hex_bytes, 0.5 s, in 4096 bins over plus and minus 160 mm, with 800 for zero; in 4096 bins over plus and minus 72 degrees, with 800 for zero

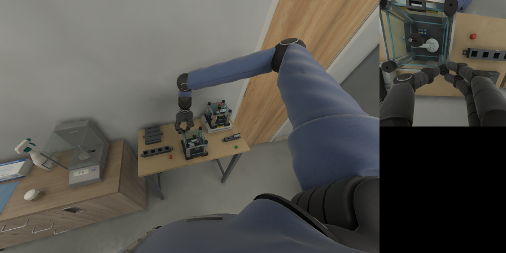R -41 688 579, -5 100 -1, -96 -6 -27, 11, tips 0 -18 175, 15 17 177, -15 14 176. Base. Head -14 48. Camera 851, 0 75 67, 100 0 0

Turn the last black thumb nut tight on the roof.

8338048037FC7B4D6DFFF80080C7FB8008008008007EB7FA800800800800800
